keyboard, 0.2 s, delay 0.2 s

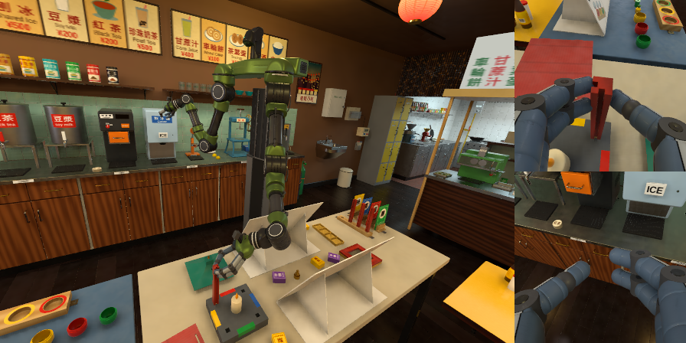R -679 151 1640, -66 56 51, 61 0 79, 19, tips 0 -19 145, 12 17 146, -12 18 147. L -95 548 585, -72 49 -49, -56 2 83, 12, tips 0 16 145, 12 -14 147, -12 -14 146. Base. Camera 722, 2 31 95, 100 -7 0

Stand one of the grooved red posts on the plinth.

L> x12 thumb 0 12 5 index 0 -10 5 middle 0 -10 4
